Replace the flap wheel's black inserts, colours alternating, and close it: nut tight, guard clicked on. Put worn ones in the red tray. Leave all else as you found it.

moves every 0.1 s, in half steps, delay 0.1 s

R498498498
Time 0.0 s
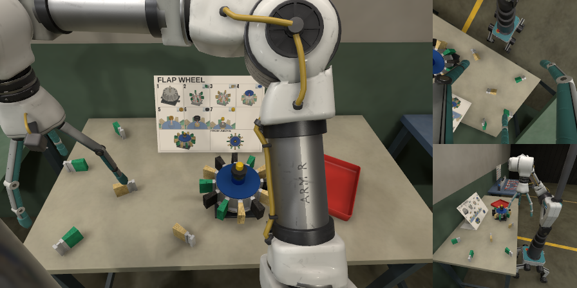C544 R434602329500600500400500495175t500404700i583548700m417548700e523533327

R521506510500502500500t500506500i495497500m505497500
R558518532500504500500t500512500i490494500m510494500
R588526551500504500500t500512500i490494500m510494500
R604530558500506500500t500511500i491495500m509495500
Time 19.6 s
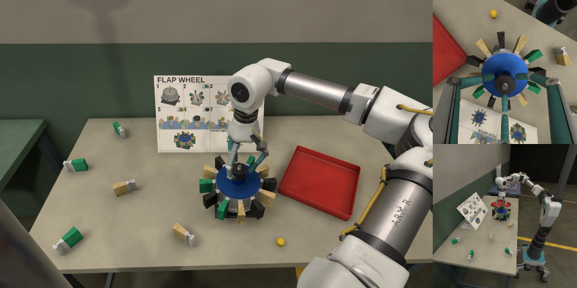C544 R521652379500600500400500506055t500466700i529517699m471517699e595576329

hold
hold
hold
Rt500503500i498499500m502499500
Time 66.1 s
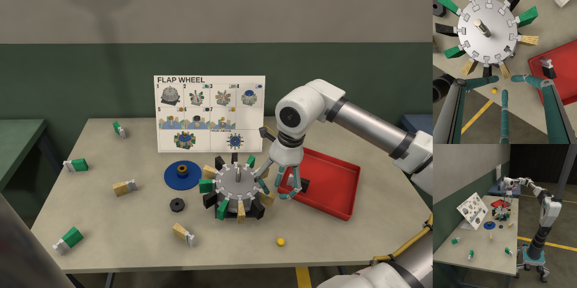C544 R544655361500600501599500512033t500477700i520511699m480512700e615594309

R462540473
R483546487
R494544496e504512496
R498544498e504510494
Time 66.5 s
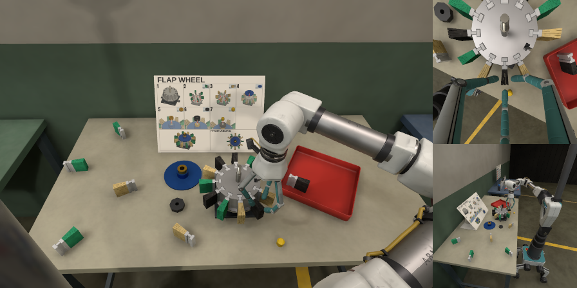C544 R536661355500600500600500503033t500477700i520511699m480512700e613595312

R498534498500500500500
R498520498
R498506498
hold
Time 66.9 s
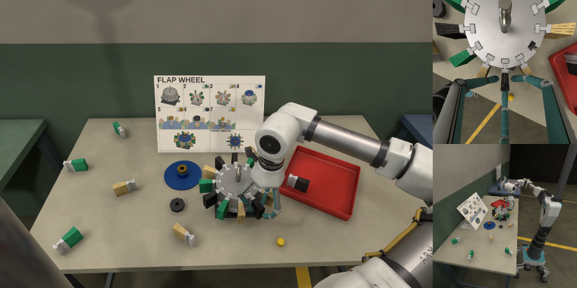C544 R536668355500600500600500503033t500477700i520511699m480512700e613596312

hold
hold
Rt500505500i496498500m505497500
hold
Rt500505500i496498500m505497500
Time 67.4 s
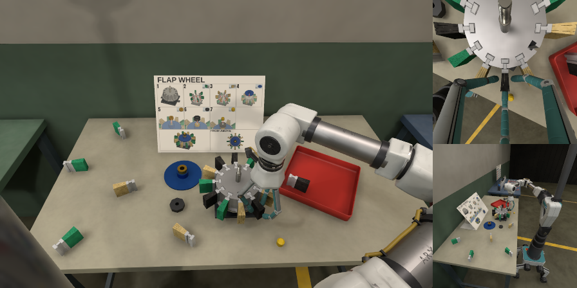C544 R536668355500600500600500503031t500478700i519511699m481511700e613596312

Rt500505500i496498500m504498500
Rt500501500i500500501m501499500
Rt500506498i493496498m508495497
Rt500511496i487492495m514491494
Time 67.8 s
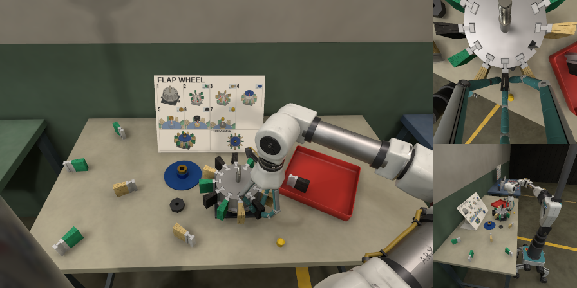C544 R536668355500600500600500503021t500484700i515509700m486508700e613596312

Rt500507498i492495497m509494497
R498492498502500500500t500507498i492495497m509494497
R498482498506500502500t500508497i490494496m511494496
R498470498508500505500i489493496m512493496
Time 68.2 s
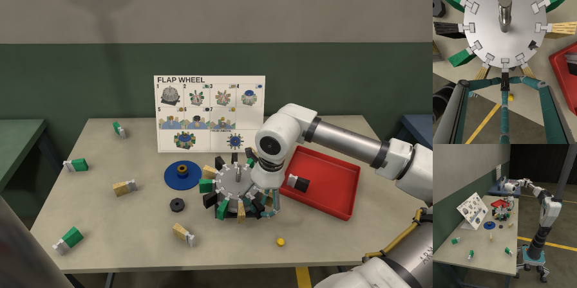C544 R536668355500600500600500503017t500485699i514508699m488507699e613596312

R498458498
R498450498m512492495
R496446500t500510497i487491495m514491495
R498442500t500511496i486491494m515491494
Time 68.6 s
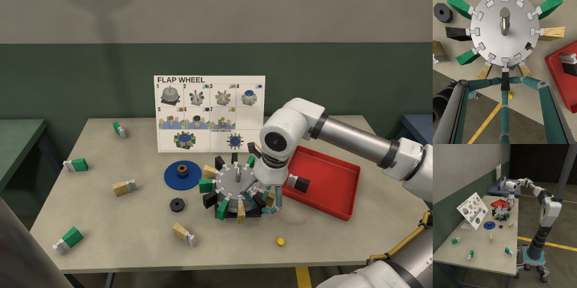C544 R536663355498600503600502503017t500486698i514508699m488507699e614595310

R500436502t500513496i483490493m517490493
R517442515500496500500
R545456539500488500500
R570476559500482500500t500512496
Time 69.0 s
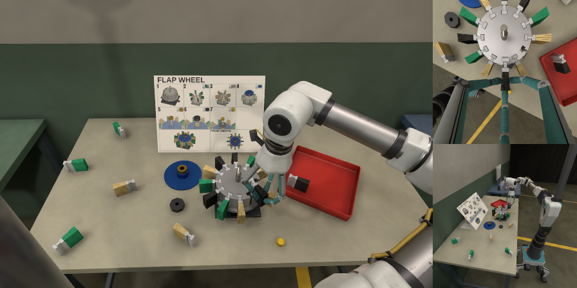C544 R537651356498600504600502504016t500486698i513508699m489507699e614592310

R585492570500478500500e514512475
R591500577500476498500i484490493m515491493e509508483
R592502579500476498500e507506488
R590504579502476498500
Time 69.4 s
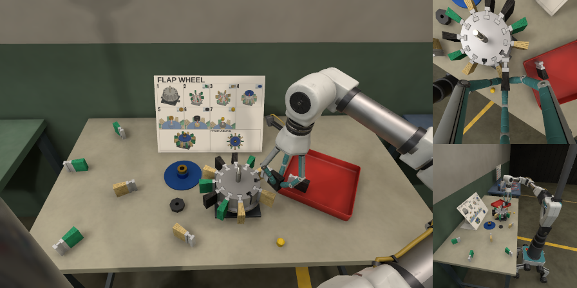C544 R551649368497600503599503516016t500486698i513508699m489507699e616594306

R589508577502474498500i483489493m516491494
R589518575502474498500t500513495m517490493
R585530574502474498500i482488492
R583542572502476498500
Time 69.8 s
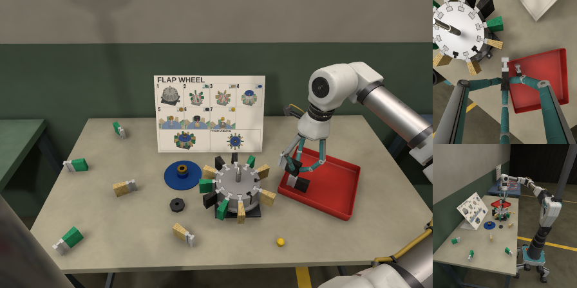C544 R568651383496600502595503532016t500486698i513508699m489507698e616595307

R581550570502476500500t500514496i481488492m518489493
R575556564502478500500t500516495i479487491m519488492
R566562555502480498500m520488492
R545552539502486498500i480487491m519489492e491510517
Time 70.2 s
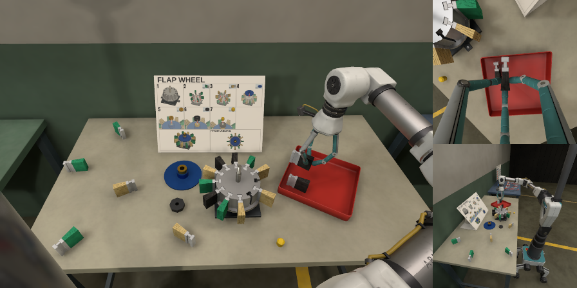C544 R583660396495600501589503546015t500486698i513508699m489507698e614597311

R523530520502492498500t500514495i481487491m518489492
R506508504i482488492m517490493
hold
hold
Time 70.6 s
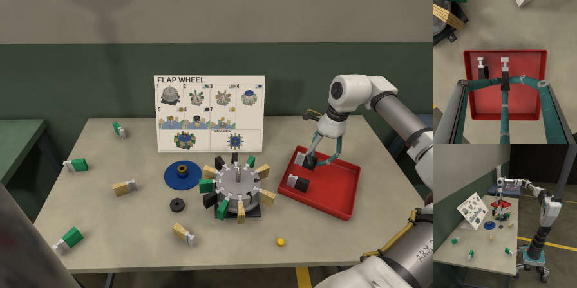C544 R589667401496600501586503551015t500486698i514508699m489507698e613598313

hold
R498516496502502498500
R500538494t500513495m516490493
R502554494502502500500
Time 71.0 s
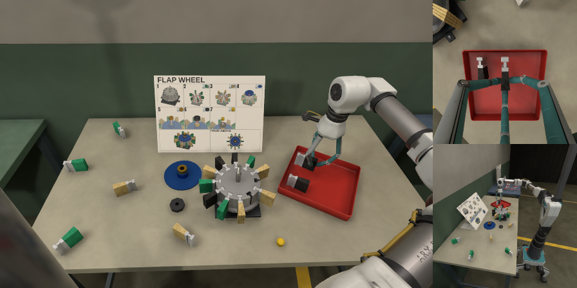C544 R589668401497600502586502551015t500486698i514508699m489507699e613599313

R502554494502502500500t500513496
R502544494t500515495i480488491m518489492
R500530496t500516495i479487491m519488492
R498514496502500500500
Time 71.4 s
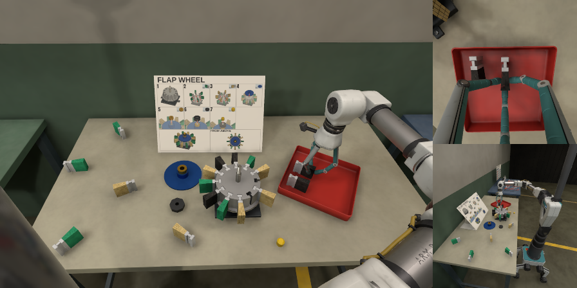C544 R590679401497600503586501550015t500486698i513508699m489506698e614602312

R498504498
Rt500515495i480487491m518489492
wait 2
Rt500507498i490494496m509495497
Rt500501500i500500501m500500501
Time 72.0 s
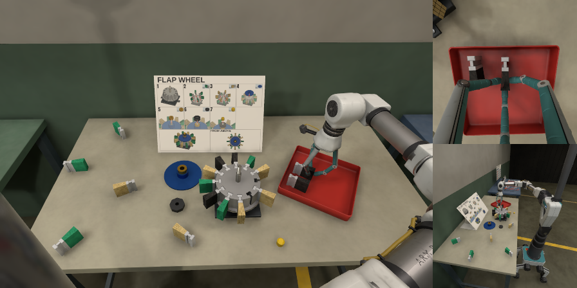C544 R590680401497600504586501550018t500485699i515508699m488507699e614603311

Rt500499500i501501500m499500500
Rt500499500i501501500m499501500
Rt500498499i501501499m498501499
Rt500498500i502501500m498501500
Rt500494500i504502500m494503500
Rt500495501m494503501
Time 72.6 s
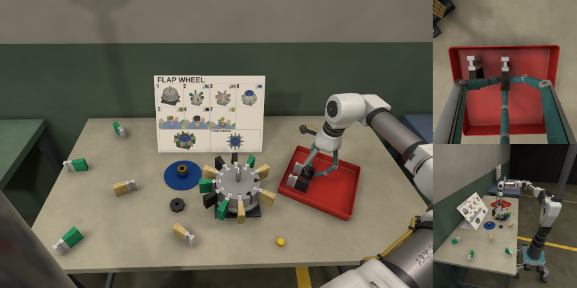C544 R590680401497600504586501550022t500483698i516509699m487508699e614603311

hold
hold
R496480498m499501500
R494448496
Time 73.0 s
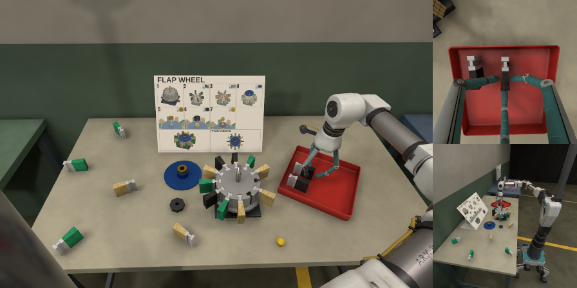C544 R590680401497600504586501550032t500478699i519511699m481511699e614603311

R477424490
R447416478
R422422468498500498500
R404428463e493472508
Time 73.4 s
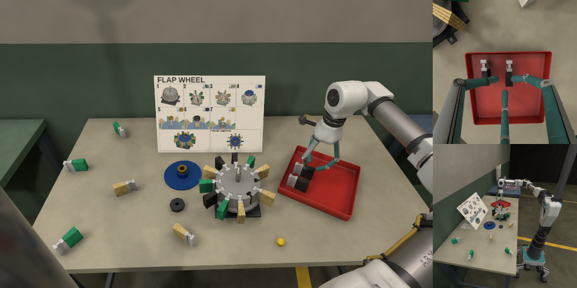C544 R585668399497600504586501550032t500478699i519511699m480511699e614600311

R397432460
R395436456
R395436456498498500500
R395436458
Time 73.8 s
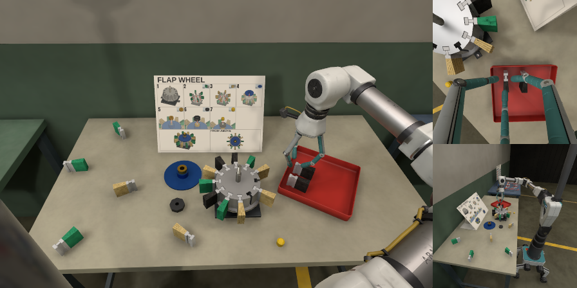C544 R567656392498600504586500550032t500478699i519511699m480511699e613595312

R395436458
R393436456498500500500e474468530
R393444456
R389452456496498500500
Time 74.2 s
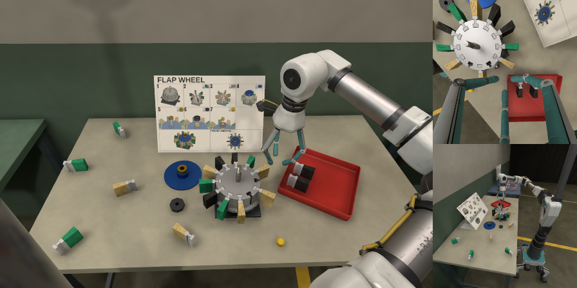C544 R548645384498600503586500551032t500478699i519511699m480511699e609590318

R385466453
R381480453
R381492451e453478545
R381498451498500500500e451476544
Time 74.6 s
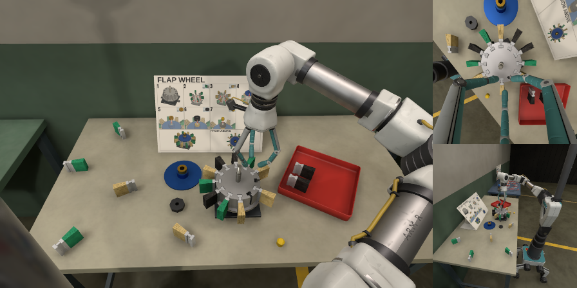C544 R527640376499600502586500552032t500478699i519511699m480511699e601585326

R383510453e444482548
R389530456e444494548
R403556459498498500500
R422576466
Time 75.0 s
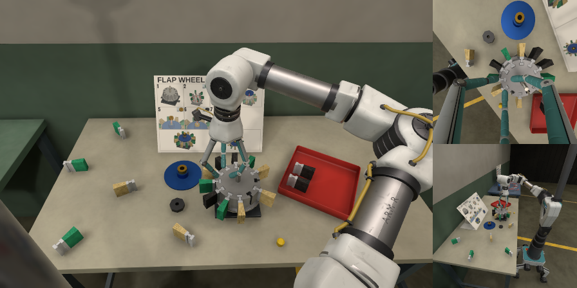C544 R507643368500600501586500552032t500478699i519511699m480511699e590581335

R444582476
R467574486
R485562491500500500500
R494552496
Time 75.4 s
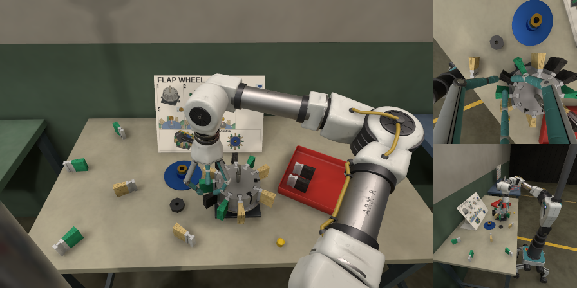C544 R497657364500600500585500552032t500478699i519511699m480511699e583585342

R498546496
R498544498e506518500
R498534498
R498520498
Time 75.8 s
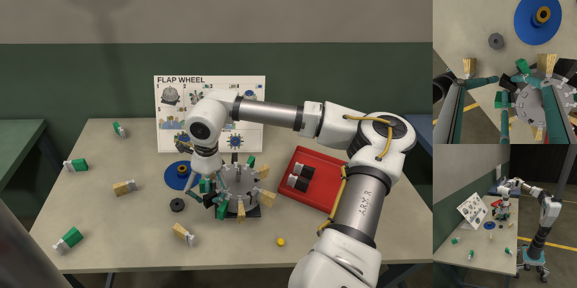C544 R497666364500600500585500552032t500478699i519511699m480511699e583589343

hold
R498500498
hold
hold
Rt500504500i497498500m504498500
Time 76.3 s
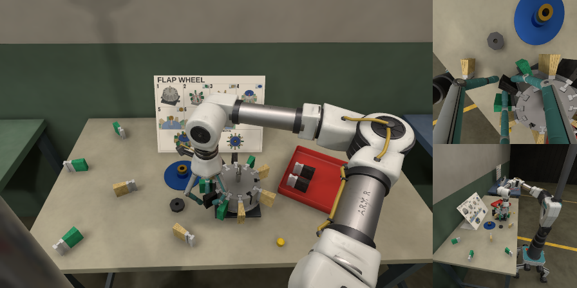C544 R497668364500600500585500552032t500478699i519511699m480511699e583590343

hold
Rt500504500i497498500m504498500
Rt500504500i497498500m504498500
Ri497498500m504498500
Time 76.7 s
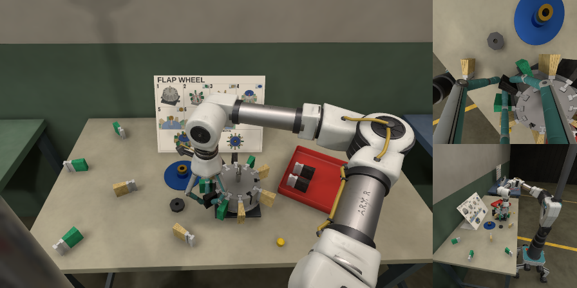C544 R497668364500600500585500552024t500482699i516509699m484509699e583590343

Rt500503500i497498500m503498500
Rt500509497i488493496m512493495
Rt500517493i478488490m522487489
R498492498502500498500t500518493i476487490m524486489
R496484498504500494500t500515495i479489491m521488491
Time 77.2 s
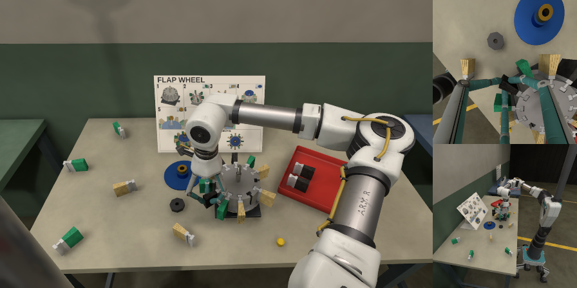C544 R497668364500600500585500552016t500486698i513507699m487507699e583590343

R496470498505500492500
R498458498t500516494i477488490m524487490
R498450498t500511497i484492494m516491494
R498446498t500510497m516492494
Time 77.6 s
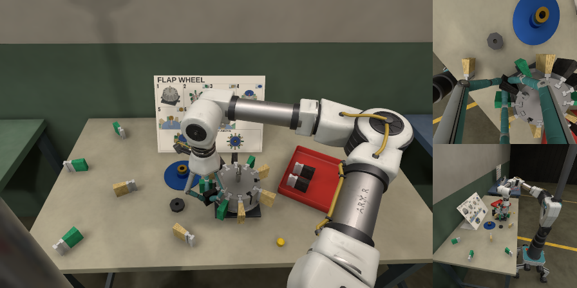C544 R497664364503600502585496552015t500487698i513507698m488507698e581587344

R498440498
R500432498
R512422501500496500500e513468481
R528406506500492500500e524464472
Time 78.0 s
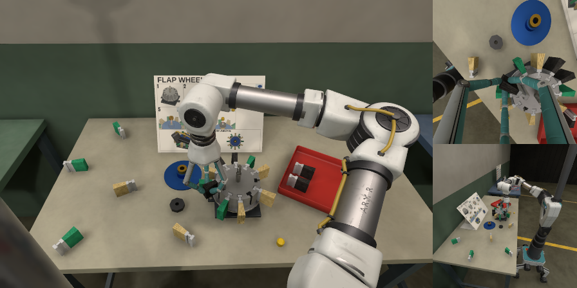C544 R497654364503600502585496552016t500486698i513507699m487507699e581583343

R551404510500488500500
R575410514500484500500
R597432519500484500500t500509497i484493494
R613460522500484498500
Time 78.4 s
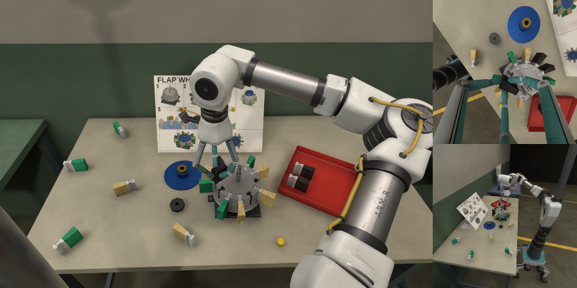C544 R503639366503600503582496557016t500486698i513507699m487507699e587578337

R620482525500482498500e573526439
R624496527500482498500e571528435
R624506527500482498500e565532437
R620518525500484498500e559534438
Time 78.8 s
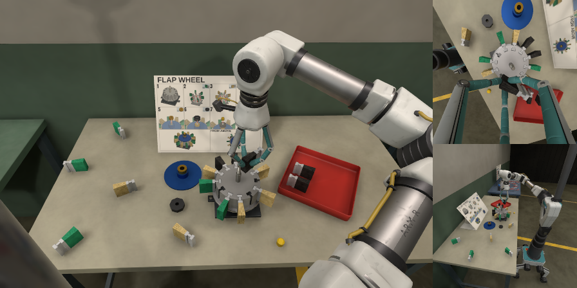C544 R527633371502600503575496566016t500486698i513507699m487507699e600581326

R616534525500484498500
R613548522500484498500
R611558522500484498500
R609562522500482498500
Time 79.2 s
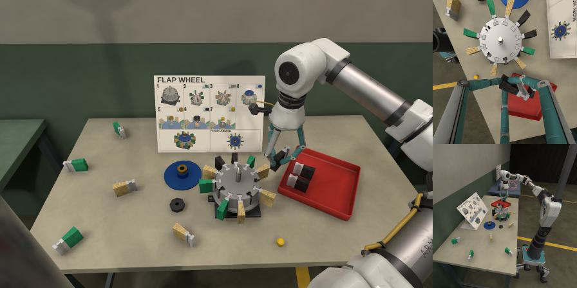C544 R547637376502600503568497573016t500486698i513507699m487507699e610588315

R607562522500482498500
R607562522502482498500
R607562522502484500500
R607562522502484500500e523524462
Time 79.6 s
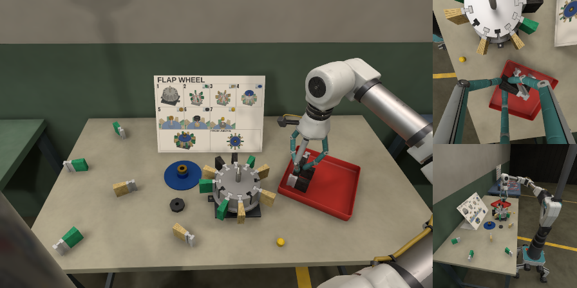C544 R567649380502600502560497580016t500486698i513507699m487507699e616595306

R601566520500484498500m517493494e516520467
R589568519502486498500
R563558513502490498500t500511496i481492492m519491492
R534532505t500509497i483493493m516492493
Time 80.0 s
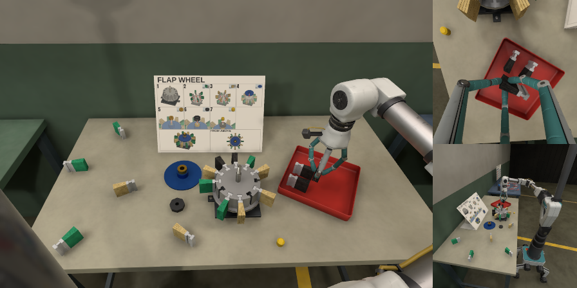C544 R586661384501600503551497586016t500486698i513507699m488507699e619599300

hold
R498498498m517492493
hold
Rt500510497i482492493m519491493
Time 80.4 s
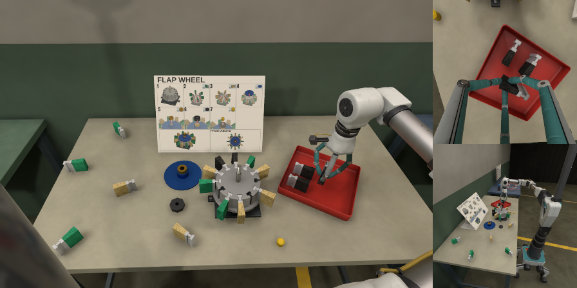C544 R592667386502600504548496587016t500487698i513508698m487508699e620601299

R496508498
R496526500
R496544500500498500500
R496552500
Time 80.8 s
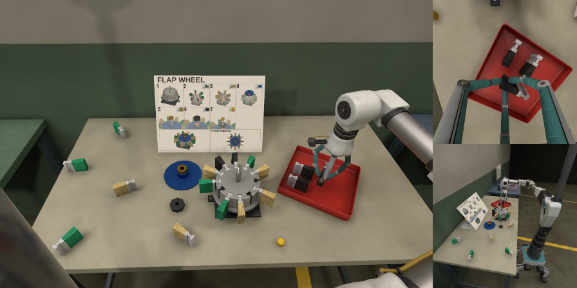C544 R592670386502600504548496587016t500487698i513508698m487508699e620601299

R496548500
R496536498498500502500
R496520500t500509497m518492493
R498508498
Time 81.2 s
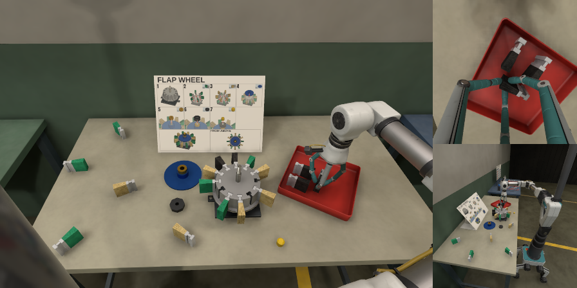C544 R592679386501600503548497588016t500487698i513508698m487508699e620603299

hold
hold
Rt500507498i486494495m514494495
Rt500502499i495498498m505498498
Rt500499500i501500500m499500500
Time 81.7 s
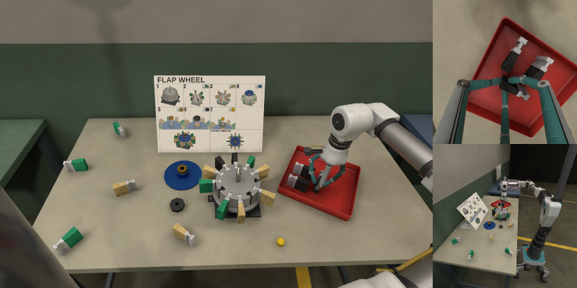C544 R592680386501600502548497588017t500486698i514508699m487508699e620604300

Rt500499500i501501500m499501500
Rt500498500i501501500m499501500
Rt500498500i501501500m498501500
Rt500496500i503502500m497502500
Rt500498500
Rt500497500m497502500
Rt500497501i502501500
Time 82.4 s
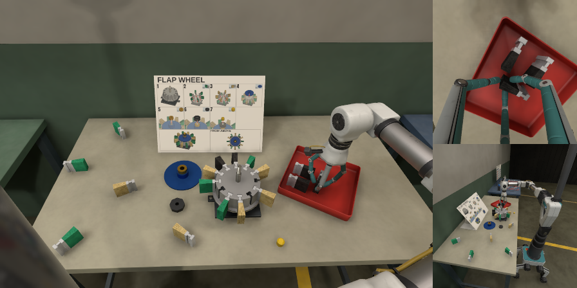C544 R592680386501600502548497588026t500482698i517510699m483510699e620604300

R496492498t500497501m498501500
R494462500t500498501
R484430501t500498501i501501501
R453416507
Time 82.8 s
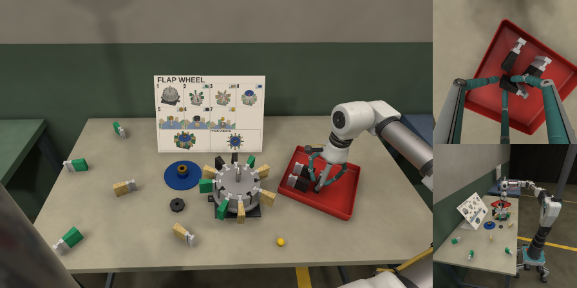C544 R592676386501600503548497588032t500478699i519511699m481512699e620603300

R419422512e478474547
R392432520498500500500e469468562
R380440521e463466569
R376448521
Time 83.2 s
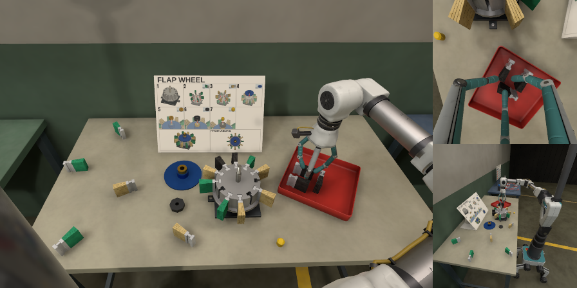C544 R580664389501600502548497588033t500477700i520512700m481512699e616599306

R374454521
R370464522
R368472522498500502500
R366482524
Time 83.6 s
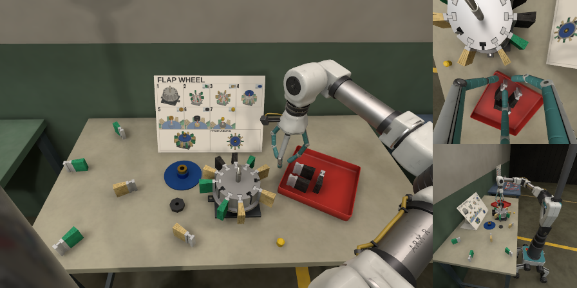C544 R555656394501600502548498588033t500477700i520512700m481512699e608594320

R366488524e430480573
R366492522
R366496522
R366502522500498502500
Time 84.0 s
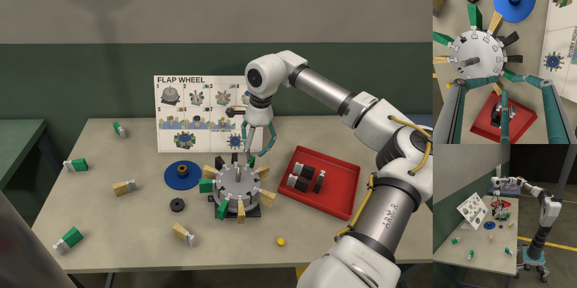C544 R534654398501600501548499588033t500477700i520512700m481512699e595590334

R372506523
R397518516
R427534511
R464546505
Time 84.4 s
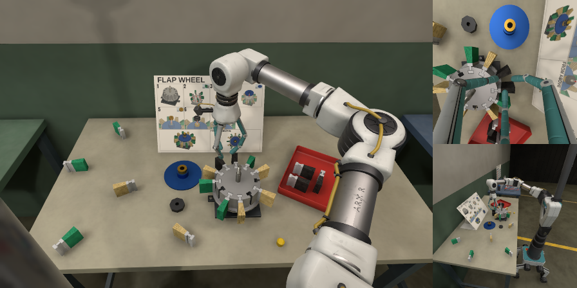C544 R509656402500600500547500588033t500477700i520512700m481512699e579589345

R486548501
R496548498
R498542496500500500500
R498528496
